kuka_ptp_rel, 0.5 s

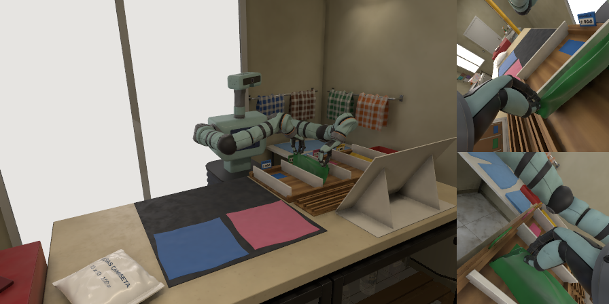R joints 96 24 -59 96 115 -79 24, 375 145 95, 0 0 -100, -1 100 0, 1, tips 13 35 103, 18 48 104, 3 48 104. L joints 80 41 -34 63 137 -116 -13, 577 144 96, -1 0 -100, -1 100 0, 0, tips 13 -38 102, 19 -48 105, 3 -48 103. Torso joints 264. Base. Camera 1562 -772 589, -87 39 -31, 43 90 -5

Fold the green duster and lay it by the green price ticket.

R: PTP_REL {A1 -0.25, A2 -2.39, A3 -0.87, A4 -1.88, A5 -1.86, A6 0.94, A7 -0.29}
R: GRIP(0.0)
L: PTP_REL {A1 -1.73, A2 1.17, A3 0.56, A4 0.49, A5 0.12, A6 -0.17, A7 -1.39}
